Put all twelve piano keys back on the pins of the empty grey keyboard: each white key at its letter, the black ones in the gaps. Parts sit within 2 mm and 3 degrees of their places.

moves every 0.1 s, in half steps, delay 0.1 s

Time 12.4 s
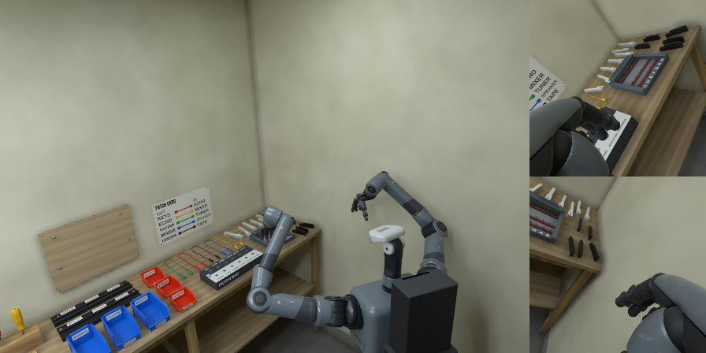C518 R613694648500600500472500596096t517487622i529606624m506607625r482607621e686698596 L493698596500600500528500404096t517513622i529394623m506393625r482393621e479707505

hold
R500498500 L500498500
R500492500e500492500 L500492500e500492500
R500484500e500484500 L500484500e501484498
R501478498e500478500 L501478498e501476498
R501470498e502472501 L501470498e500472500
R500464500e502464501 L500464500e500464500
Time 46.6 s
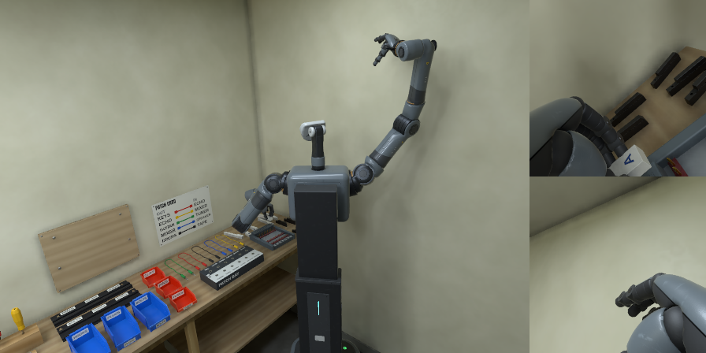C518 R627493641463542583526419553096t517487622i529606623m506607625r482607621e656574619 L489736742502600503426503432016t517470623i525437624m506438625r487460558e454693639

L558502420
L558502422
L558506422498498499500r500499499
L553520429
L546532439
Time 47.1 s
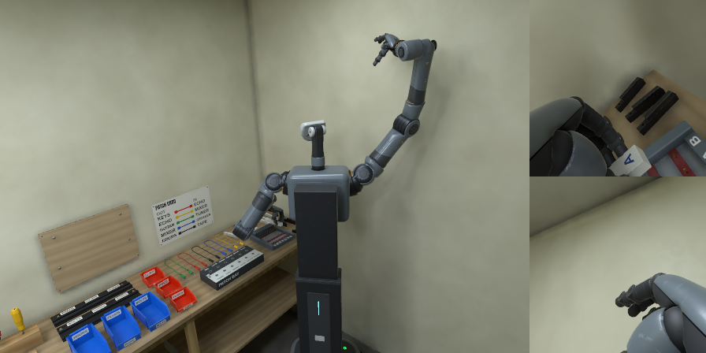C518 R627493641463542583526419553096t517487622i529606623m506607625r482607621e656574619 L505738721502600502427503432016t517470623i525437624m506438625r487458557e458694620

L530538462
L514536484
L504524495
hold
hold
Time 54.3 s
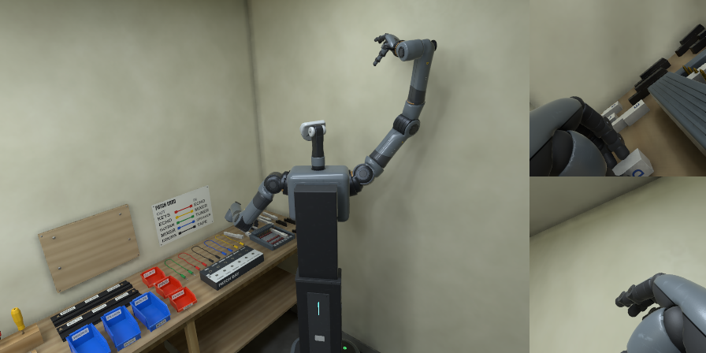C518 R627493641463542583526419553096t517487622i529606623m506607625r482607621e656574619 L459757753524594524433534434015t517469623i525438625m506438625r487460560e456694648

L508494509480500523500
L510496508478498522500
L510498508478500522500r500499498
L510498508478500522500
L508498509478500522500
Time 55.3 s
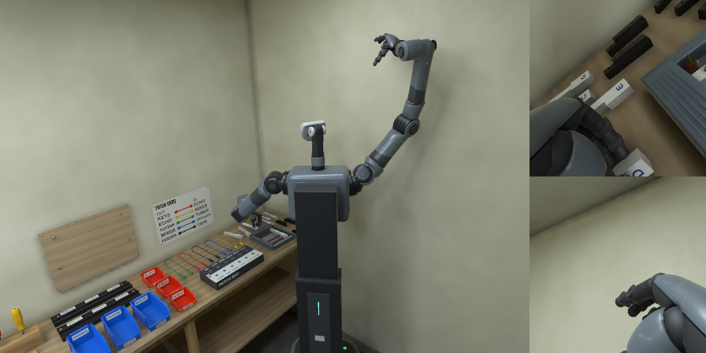C518 R627493641463542583526419553096t517487622i529606623m506607625r482607621e656574619 L462757756483597483431476432015t517469623i525438625m506438624r487458556e453686664

L508502509480500523500
L508504509480500523500
L508506507478500522500
L508504507478500520500
L505502504487500513500
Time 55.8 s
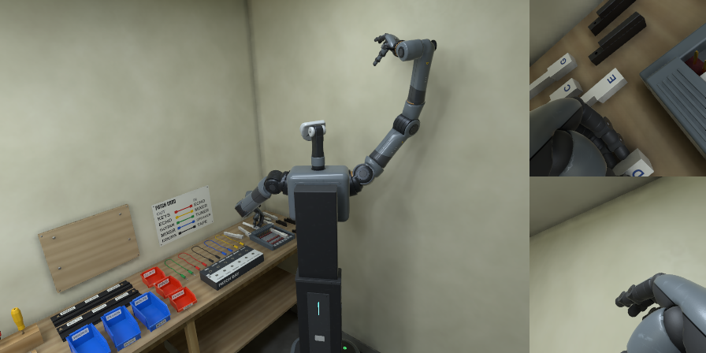C518 R627493641463542583526419553096t517487622i529606623m506607625r482607621e656574619 L464757758464586464439449439015t517469623i525438625m506438624r487458556e459684678

hold
hold
hold
L500500500
Lt501494498i500503499m500503499r500499500
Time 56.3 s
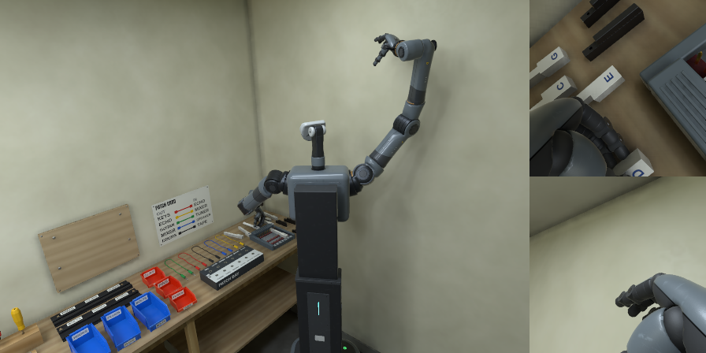C518 R627493641463542583526419553096t517487622i529606623m506607625r482607621e656574619 L464757758461583461441445441015t517469623i525438625m506438624r487458556e460684679

L503498503t500498500i500501500m500501500r500499500
L503498503499502502500t500501500i500499500m500499500r500501500
L503496503t500501500i500498500m500498500r500501500
L504496501500500500500t500502500i500498500m500498500
L504496501t500502500i500497500m500497500
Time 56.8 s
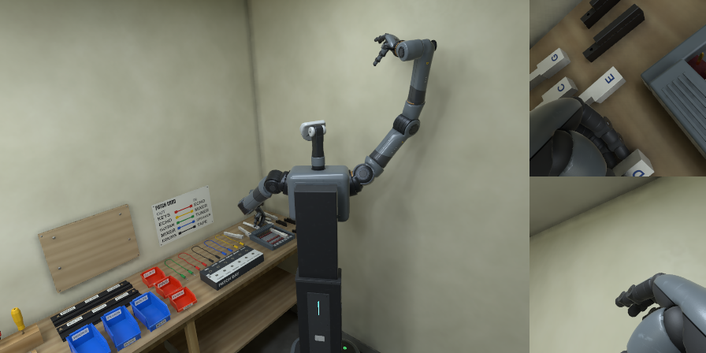C518 R627493641463542583526419553096t517487622i529606623m506607625r482607621e656574619 L464757759460583461441444442018t517471624i525436625m506436624r487458556e460684679

L503498503t500506500i501494500m500494500r500500502
Lt500508500i501491500m500491500r500501505
L500498500r500500507
L501490498r500501506
L500480500r500501505
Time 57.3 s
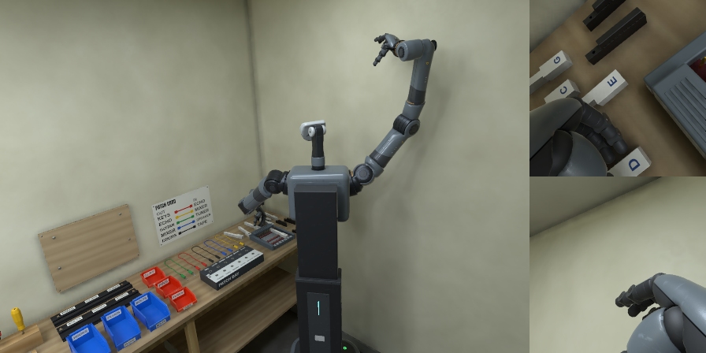C518 R627493641463542583526419553096t517487622i529606623m506607625r482607621e656574619 L465756759460583461441444442035t517479624i526427625m506427624r487459562e460684679

L500472500
L498468499501500498500r500500502
L497480497510500491500
L495494496519500481500r500500501
L494502494523500476500
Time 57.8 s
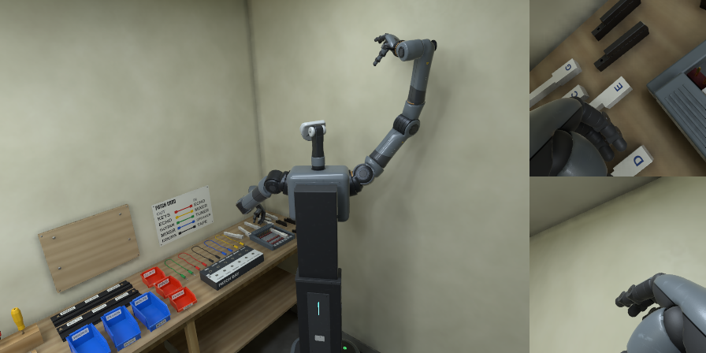C518 R628493641463542583526419553096t517487622i529606623m506607625r482607621e656574619 L465750759464587465438450439037t516480624i526426625m506427624r487460566e456683674

L492502493523500476500
L494502494522500478500
L494502494523500476500
L496504494523500476500
L494504494523500476500
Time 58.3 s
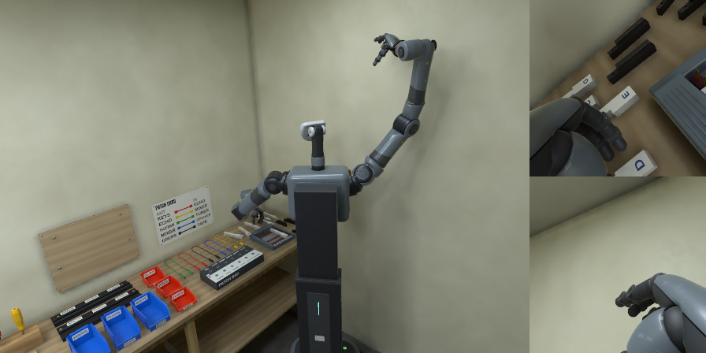C518 R627493641463542583526419553096t517487622i529606623m506607625r482607621e656574619 L464751758485598486430480431037t516480624i526426625m506426624r487460567e451686662

L494504494523500476500
L493504496522500478500
L497504497513500487500
hold
hold
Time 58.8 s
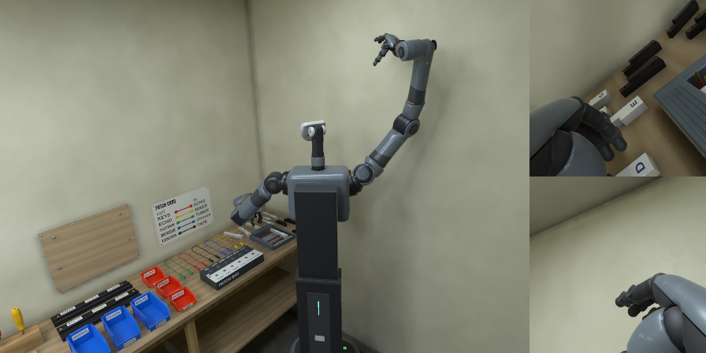C518 R627493641463542583526419553096t517487622i529606623m506607625r482607621e656574619 L463752757502600503429503430037t516480624i526426625m506426624r487460567e452689655

hold
hold
L499514502500496500500t500495500i500505500m500505500
L501526504
L501530503500496500500t500495500i499505500m500505500
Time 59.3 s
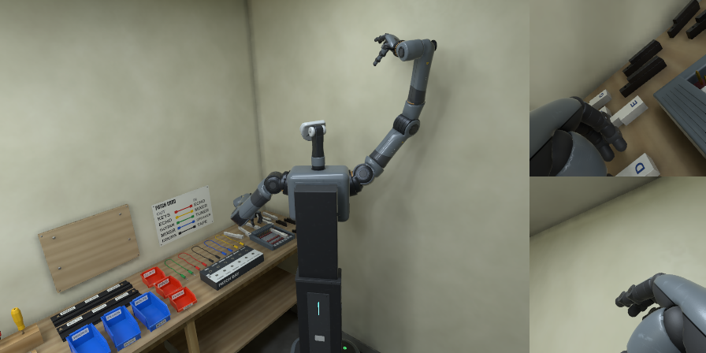C518 R627493641463542583526419553096t517487622i529606623m506607625r482607621e656574619 L464753758502600503429503429035t517479624i526427625m506427624r487460567e452689655

L499524502t500496500i499505500m500505500
L500514500t500496500i499505500m500505500
Lt500496500i499506500m500505500
Lt500496500i499506500m500505500
Lt500501500i500504500m500501500
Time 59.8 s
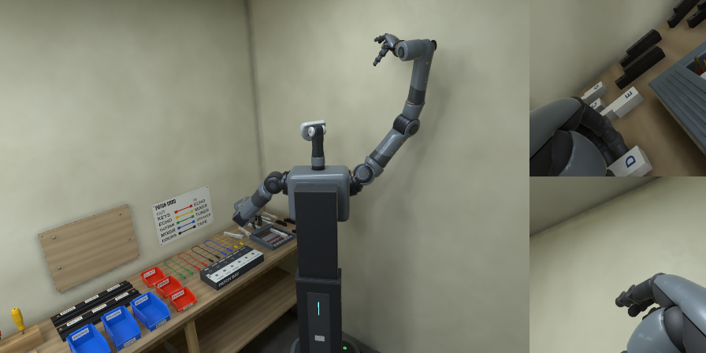C518 R627493641463542583526419553096t517487622i529606623m506607625r482607621e656574619 L464758758502600503431503428020t517472624i525436625m506436625r487460567e454691656

Lt501490497i500505498m500504498r500500499
L500498500t502478493i499509496m500508496r500500497
L500482500t504470489i499512495m500512494
L500462500r500500497
L502436494i499514496m500513495r500500497
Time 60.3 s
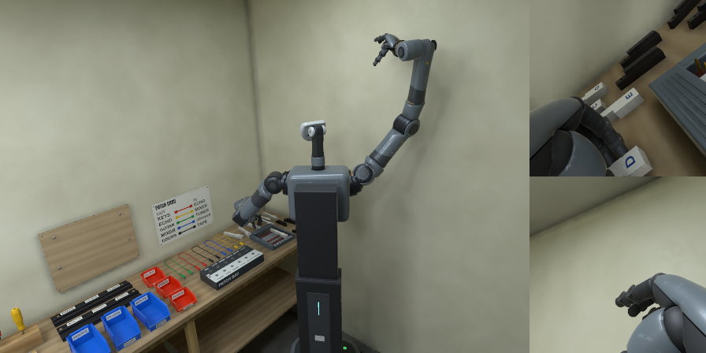C518 R627493641463542583526419553096t517487622i529606623m506607625r482607621e656574619 L464756758502600503431503428016t516470623i525437624m506437624r487460564e453690655

L506418483i499514495r500500497
L517422461500502500500r500500497
L529438438
L538462420498502499500m500513494r500499497
L541482410499504497500
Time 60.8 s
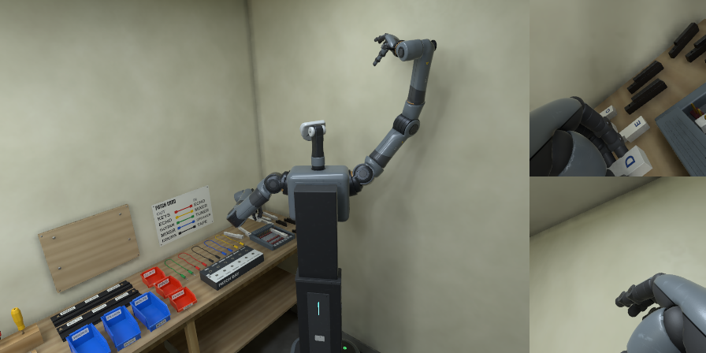C518 R627493641463542583526419553096t517487622i529606623m506607625r482607621e656574619 L468737748501600503430503429016t516470623i525437624m506437624r487460560e446685641

L544496407
L544500407500502500500r500499498
L543502409
L544500407498504499500
L543502409
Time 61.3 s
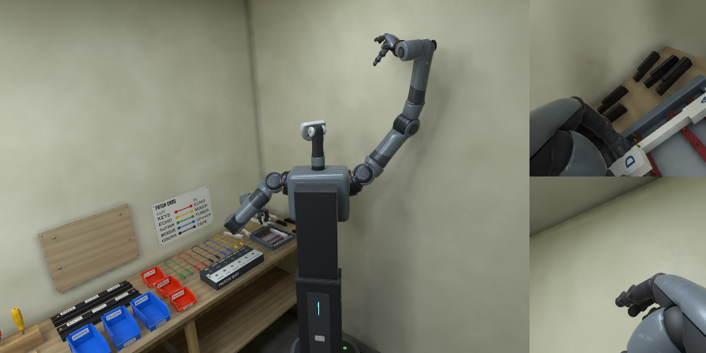C518 R627493641463542583526419553096t517487622i529606623m506607625r482607621e656574619 L479736726502600503429503430016t516470623i525438624m506437624r487458557e448683621

L543506409
L541518415500502500500
L536530425
L524538453
L511538479
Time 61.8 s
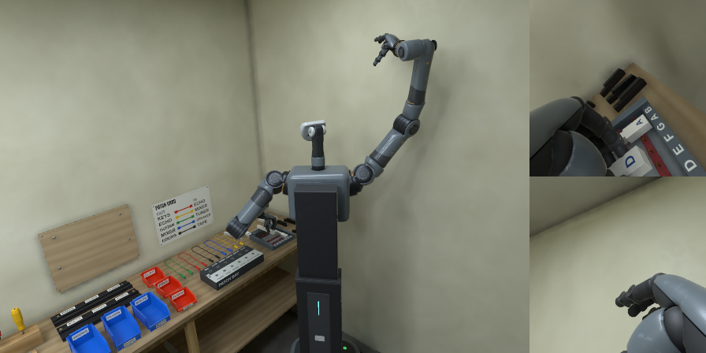C518 R627493641463542583526419553096t517487622i529606623m506607625r482607621e656574619 L491741701502600503427503432016t516470623i525438624m506437624r487458557e455678599

L504524495499502497500
hold
L497500501500500500500
hold
hold
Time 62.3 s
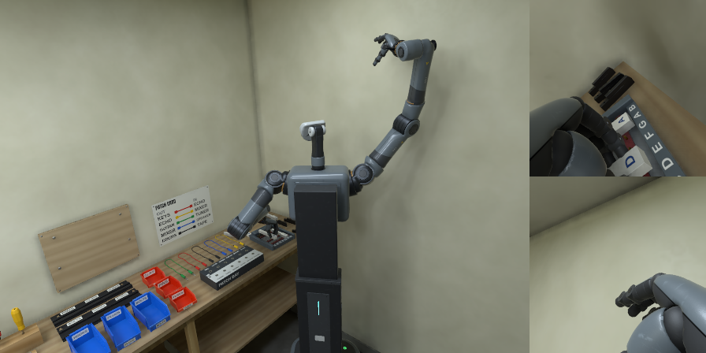C518 R627493641463542583526419553096t517487622i529606623m506607625r482607621e656574619 L492745699502600502427503432016t516470623i525438624m506437624r487458557e455678599

L503504499503500503500
L504510501504500506500
L502514501
L500516500
L500516500
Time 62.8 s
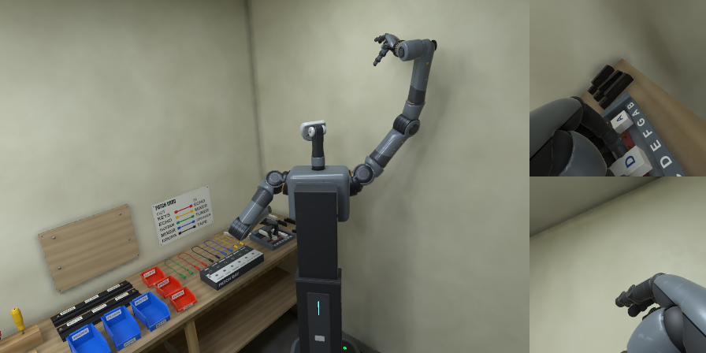C518 R627493641463542583526419553096t517487622i529606623m506607625r482607621e656574619 L492747699500600504427503432016t516470623i525438624m506437624r487458557e457679598

L500516500
L500516500e509510499
L500516500
L498510499
L500504500
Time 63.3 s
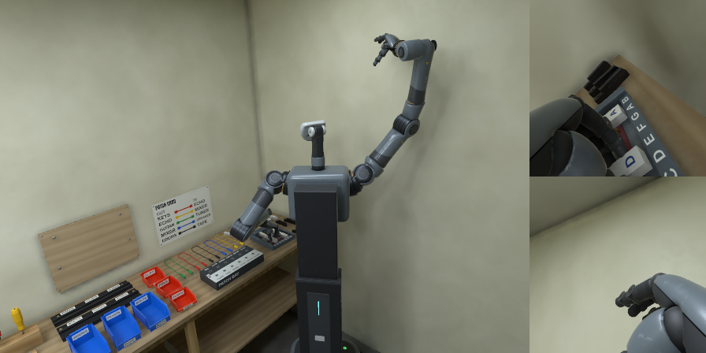C518 R627493641463542583526419553096t517487622i529606623m506607625r482607621e655574619 L492752699500600504427503432016t516470623i525438624m506437624r487458557e458681599

hold
L500500500
Lt503479493i499510497m500510496r500499500
L500498500t501493498i500504499m500503499
Lt500501500i500499500m500499500r500501500
L500496500t500501500i500499500m500499500r500501500
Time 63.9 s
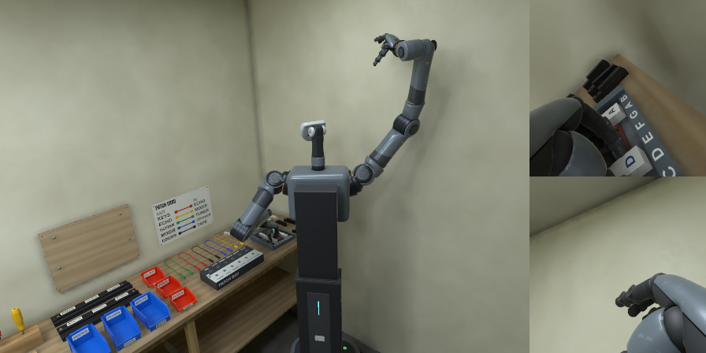C518 R627493641463542583526419553096t517487622i529606623m506607625r482607621e655574619 L492752699500600504427503432018t516471623i525437625m506437625r486457556e458681599

L500494500t500501500i500498500m500498500
L500478500t500502500i500498500m500498500
L495464503t500505500i501494500m500494500r500500502
L467458516500496500500t500508500i501492500m500492500r500501505
L439462532500492500500r500501507
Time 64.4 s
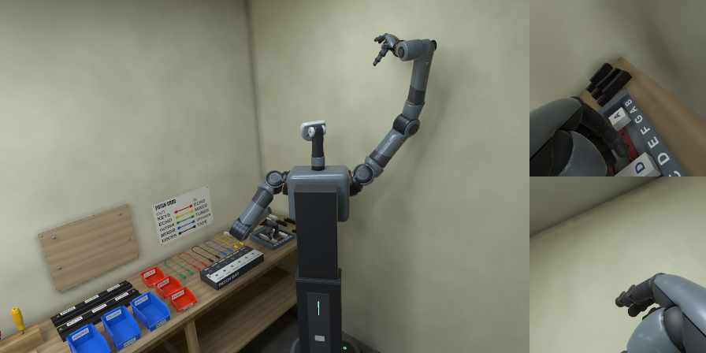C518 R627493641463542583526419553096t517487622i529606623m506607625r482607621e655574619 L491746700500600504427503432027t516475623i525432625m506432625r487458557e456678599

L420476545500490500500t500504500r500501506
L411490552498488499500r500500505
L408498553499488497500i500499500e480508540
L408500553501486498500t501500500r500500502
L409500552500484500500
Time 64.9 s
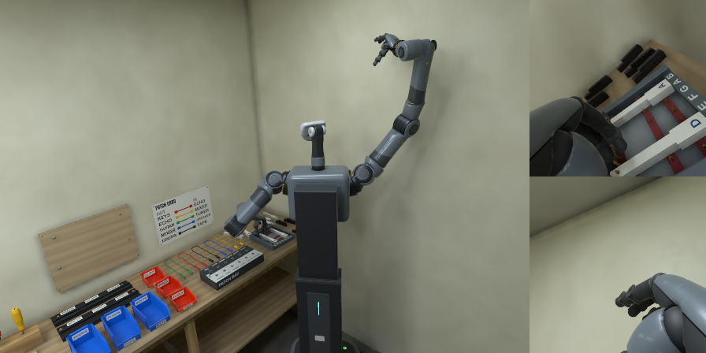C518 R627493641463542583526419553096t517487622i529606623m506607625r482607621e655574619 L468742713501600504435503424038t516481623i526427625m506427625r487459566e449679608

L409500550498486499500
L409502552498486499500
L409508552500486500500
L416524548500488500500
L430538540500492500500
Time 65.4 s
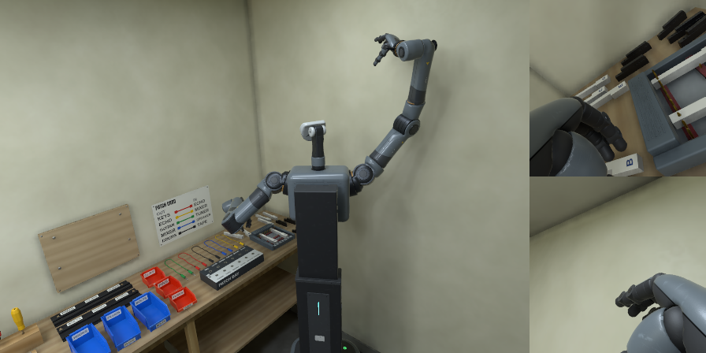C518 R627493641463542583526419553096t517487622i529606623m506607625r482607621e655574619 L445742725502600503444503417038t517481623i526426625m506427625r487460566e445680620

L458544524
L487542508501498503500
L500526500
hold
hold
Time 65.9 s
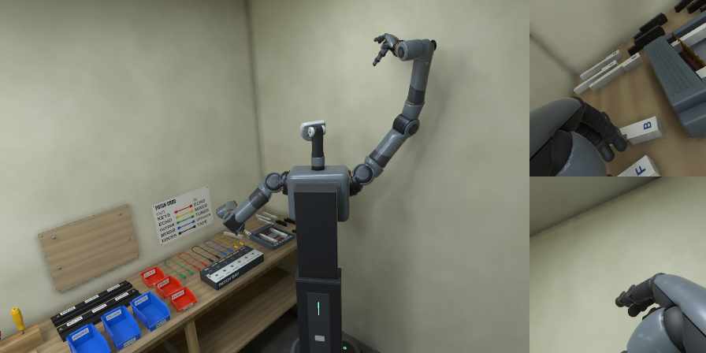C518 R627493641463542583526419553096t517487622i529606623m506607625r482607621e655574619 L436752731501600503448503415038t517481623i526426625m506427625r487460566e446683629

hold
L497514501t500497500i500503500m500503500
L497526501t500495500i499505500m500505500
L499526502i499505500m500505500
L500522500t500496500i499506500m500505500
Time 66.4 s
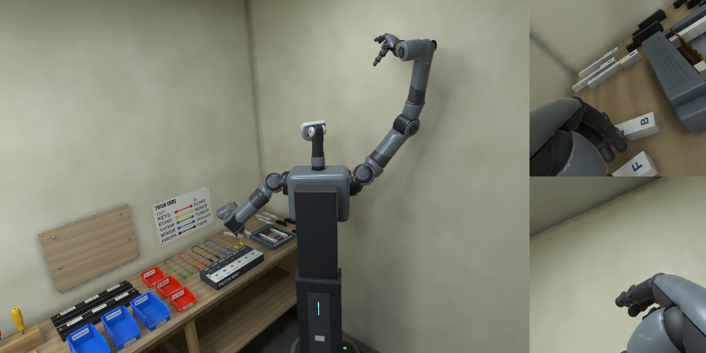C518 R627493641463542583526419553096t517487622i529606623m506607625r482607621e656574619 L435756731501600503448503415031t517477623i526430625m506430625r487460566e447685630

Lt500496500i499506500m500505500
L501504498i499506500m500505500
L500500500t500496500i499506500m500506500
Lt500496500i499506500m500506500
Lt499500500i500502500m500501500
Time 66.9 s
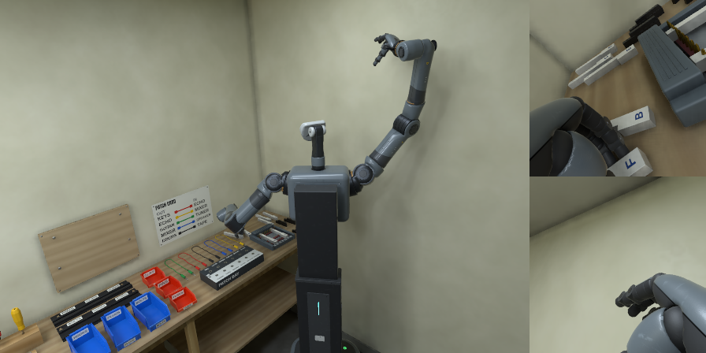C518 R627493641463542583526419553096t517487622i529606623m506607625r482607621e656574619 L435758731501600503448503415020t517474624i525437625m506437625r487460566e447685630

L500496500t501489497i500505498m500504497r500500499
L500482500t502478493i499510496m500508495r500500497
L500460500t503471489i499513494m500513493
L508432496500502500500t503473490i499514495m500512495r500500497
L520416492500504500500t503473490i499515494m500513494r500500497
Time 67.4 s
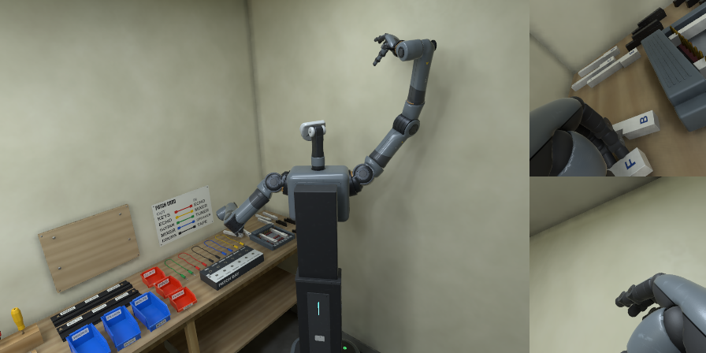C518 R627493641463542583526419553096t517487622i529606623m506607625r482607621e656574619 L435754731501600503448503415017t517472623i525439625m506438624r487460564e446684629

L546422482500506500500i499515495
L572440474500508500500r500500497
L589468467500510500500
L598488466500512500500r500499497
L601496464500514500500
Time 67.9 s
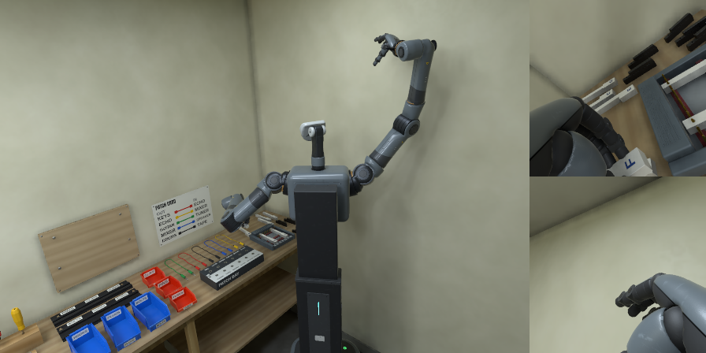C518 R627493641463542583526419553096t517487622i529606623m506607625r482607621e656574619 L452737725500600503442503419016t517471623i525439625m506438624r487460560e445679617

L599500464500514500500
L599500464502512501500t504473490r500499498
L601500462502512501500
L601500462500512500500
L598504466500510500500
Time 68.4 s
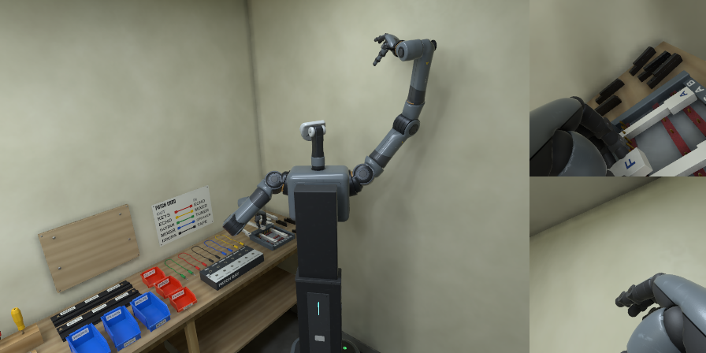C518 R627493641463542583526419553096t517487622i529606623m506607625r482607621e655574619 L480736715500600504432503426016t517471623i525439625m506438624r487458556e449679609

L591516467500510500500
L582530471501508498500
L553538480501506498500
L525538489e520518498
L508526496500502500500
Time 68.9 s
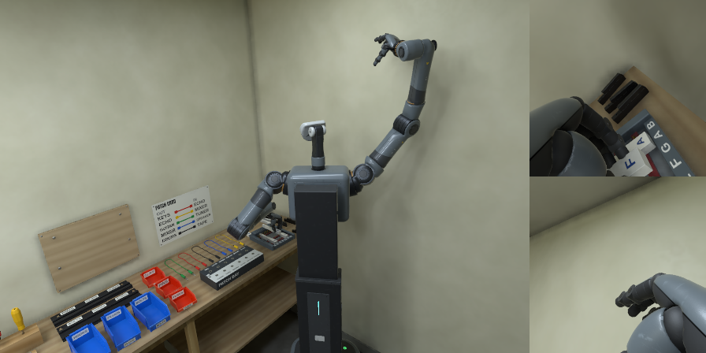C518 R628493641463542583526419553096t517487622i529606623m506607625r482607621e655574619 L500743707500600504427503432016t517471623i525439625m506438624r487458556e455684607

hold
hold
hold
L499502502498498499500
L501506503496498499500
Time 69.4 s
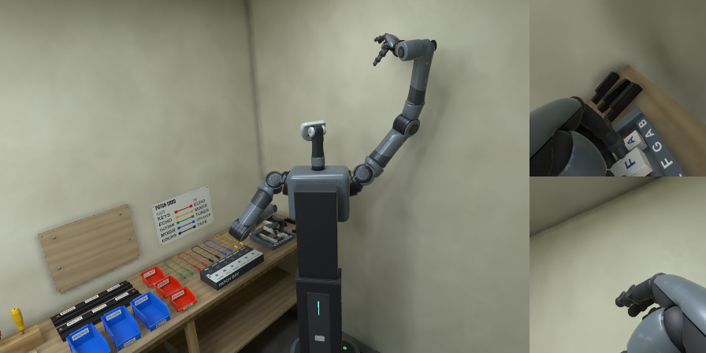C518 R627493641463542583526419553096t517487622i529606623m506607625r482607621e655574619 L500746707500600504427503432016t517471623i525439625m506438624r487458556e455685607

L501512503
L500516500
L500516500
L500518500
L500518500
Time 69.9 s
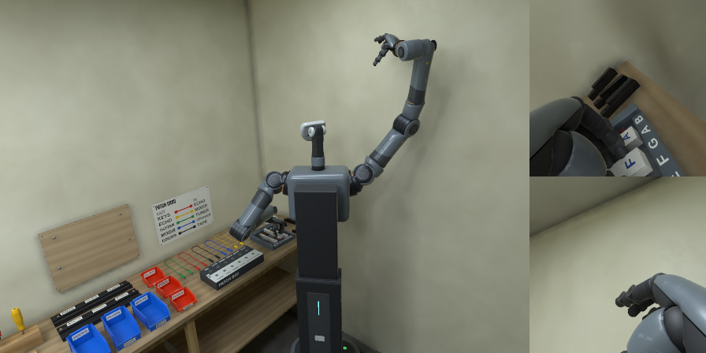C518 R627493641463542583526419553096t517487622i529606623m506607625r482607621e655574619 L501750708501600503427502431016t517471623i525439625m506438624r487458556e456686608

L500516500
L500510500
hold
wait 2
Lt502486496i499508497m500507497
L500498500t499500500i500501500m500501500
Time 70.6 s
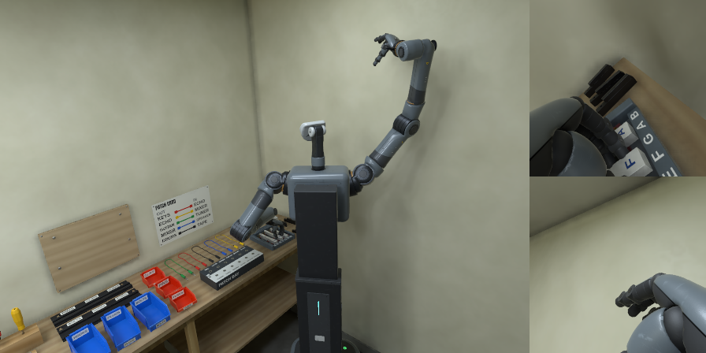C518 R627493641463542583526419553096t517487622i529606623m506607625r482607621e655574619 L501752708500600503427502431016t517471623i525439625m506438624r487458556e456686608

L500496500t500501500i500499500m500499500
L500494500t500501500i500498500m500498500
L500480500t500501500i500497500m500498500
L498464506t500502500i500497500m500497500
L491458533t500507500i501490500m500491500r500501504
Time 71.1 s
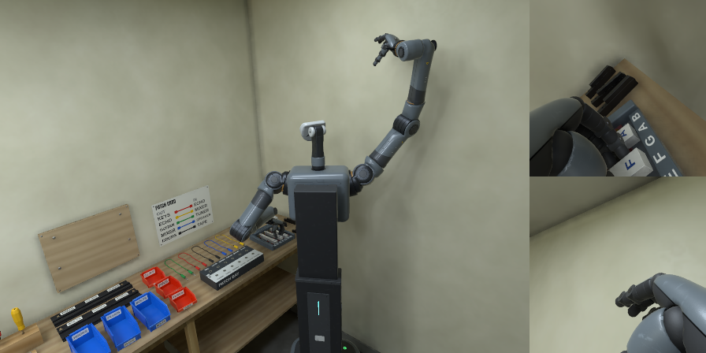C518 R627493641463542583526419553096t517487622i529606623m506607625r482607621e655574619 L501749708501600503427502431022t517474623i525436625m506436624r487458556e455685608

L485462563t500506500m500491500r500501505
L479476586498498499500r500501505
L478490598499496497500r500501506
L478496602r500501505e501524591
L479498600500498500500r500500504
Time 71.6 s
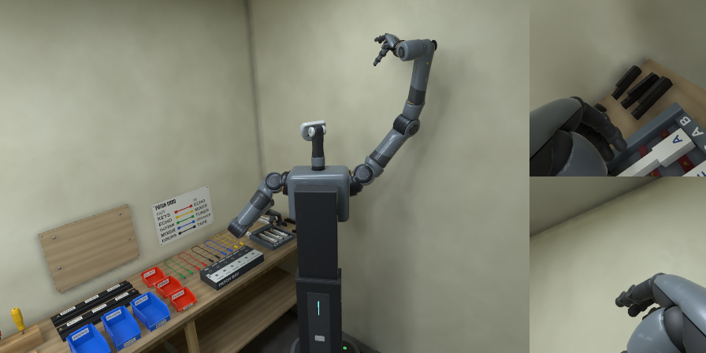C518 R627493641463542583526419553096t517487622i529606623m506607625r482607621e656574619 L496742728502600502429503430037t516480623i526426625m506427625r487460563e452690629

L478500598502496501500r500500502
L478500598
L479502600500498500500
L478508598500498500500
L478524590
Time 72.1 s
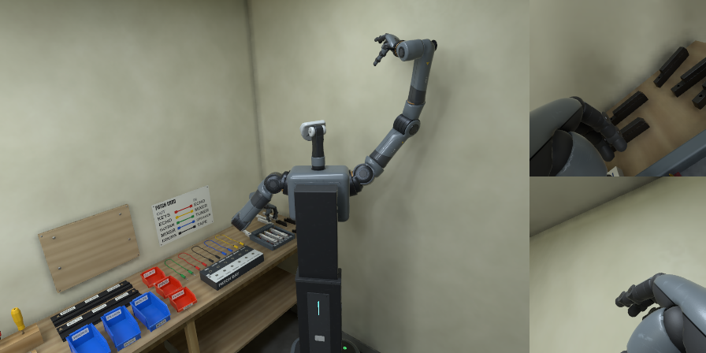C518 R627493641463542583526419553096t517487622i529606623m506607625r482607621e656574619 L490742755502600502430502428037t516480623i526426625m506426625r487460566e454691654

L483538575503498499500
L492544542
L498542512
L500526500
hold
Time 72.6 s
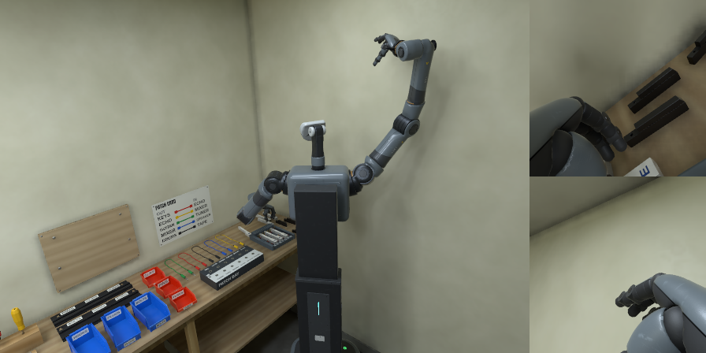C518 R627493641463542583526419553096t517487622i529606623m506607625r482607621e656574619 L487752769502600502431503428037t516480623i526426625m506426625r487460566e460692664

L501500498
hold
L500502500t500497500i500504500m500503500
L500514500t500495500i499506500m500505500
L500526500m500505500
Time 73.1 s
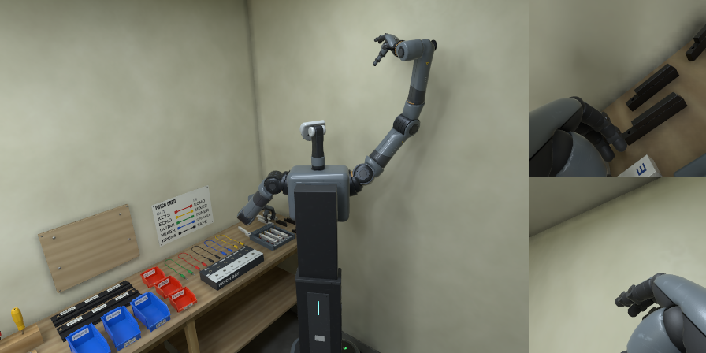C518 R627493641463542583526419553096t517487622i529606623m506607625r482607621e656574619 L487753769502600503431504428035t516479623i526428625m506428625r487460566e460693664

L500528500500498500500t500496500i499506500m500505500
L498522499t500496500i499506500m500505500
L499512497i499506500m500505500
L500504500t500496500i499506500m500505500
Lt500496500m500505500
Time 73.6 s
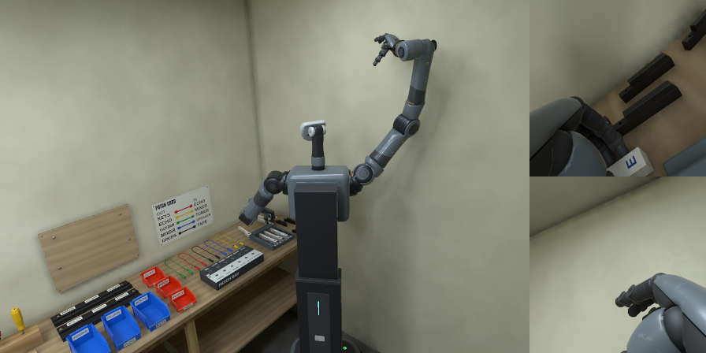C518 R627493641463542583526419553096t517487622i529606623m506607625r482607621e656574619 L487758768502600503432504427021t516474623i525437625m506436625r487460566e461694664

Lt500501500i500501499m500505500
Lt501490498i499506498m500504498r500500499
L500498500t503479494i499511496m500508496r500500497
L500484500t504470489i499515495m500511494
L499462497r500500497
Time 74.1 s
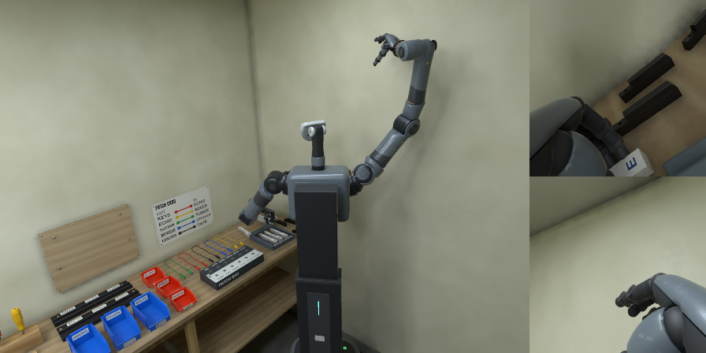C518 R627493641463542583526419553096t517487622i529606623m506607625r482607621e656574619 L487758768502600503432503427017t517472624i525439625m506439624r487460565e461693664

L501436492t503471489i499516494m500513494r500500497
L502418482500502500500t503472490i499517494
L506422458r500500497
L510438432
L513462411499502502500r500499497e476498420
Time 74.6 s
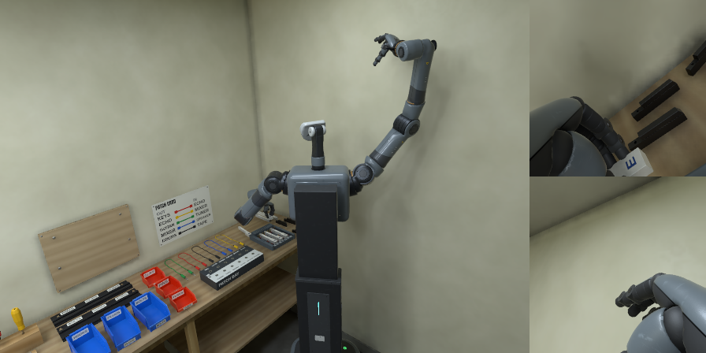C518 R627493641463542583526419553096t517487622i529606623m506607625r482607621e656574619 L488740762502600503431504428016t516472623i525439625m506438624r487460560e453690655

L512482401499504502500e483500412
L515496399
L515500398500502500500r500499498
L515502398500504500500
L515502398
